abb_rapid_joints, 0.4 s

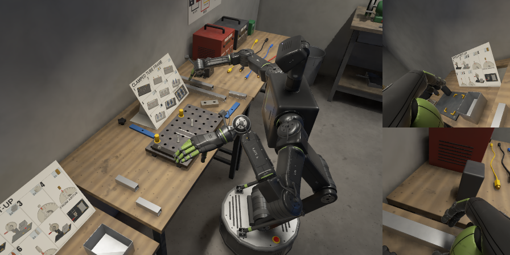R joints 72 70 -84 76 41 -81 140, 502 -639 876, 44 -20 -88, -42 -91 -1, 51, tips 15 14 124, 24 79 125, 6 80 125, -10 40 66, -21 39 60. L joints 55 76 -21 136 46 -95 60, 440 370 1132, 44 17 -88, -82 -33 -47, 96, tips 15 12 123, 21 -106 124, 4 -106 125, -13 -107 122, -28 -104 102. Torso joints 382. Base. Camera 388 1079 1892, 5 -76 -65, -100 -7 1
T_ROB_R: MoveAbsJ [72.4,70.0,-84.3,76.1,40.7,-80.6,140.2], vmax, fine, tool0;
T_ROB_R: g_MoveTo 50.6;
T_ROB_R: Set_thumb [15.1,14.0,124.2];
T_ROB_R: Set_index [24.2,79.5,124.8];
T_ROB_R: Set_middle [6.3,79.8,125.1];
T_ROB_R: Set_ring [-9.8,40.3,66.2];
T_ROB_R: Set_little [-21.5,39.2,59.6];
T_ROB_L: MoveAbsJ [54.6,75.9,-21.4,135.5,45.7,-95.1,60.5], vmax, fine, tool0;
T_ROB_L: g_MoveTo 96.0;
T_ROB_L: Set_thumb [15.0,12.0,123.1];
T_ROB_L: Set_index [21.1,-105.7,124.2];
T_ROB_L: Set_middle [4.0,-106.2,125.3];
T_ROB_L: Set_ring [-12.6,-106.9,121.5];
T_ROB_L: Set_little [-28.1,-104.4,102.2];
Set_torso [381.8];
Set_base [0.0,0.0,0.0];

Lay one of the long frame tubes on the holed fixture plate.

T_ROB_R: MoveAbsJ [70.5,69.1,-84.7,74.7,39.9,-78.6,141.6], vmax, fine, tool0;
T_ROB_R: g_MoveTo 37.3;
T_ROB_R: Set_thumb [15.2,21.1,124.3];
T_ROB_R: Set_index [23.2,72.0,124.9];
T_ROB_R: Set_middle [6.3,71.2,125.1];
T_ROB_R: Set_ring [-9.8,40.4,66.4];
T_ROB_R: Set_little [-21.1,39.3,59.1];
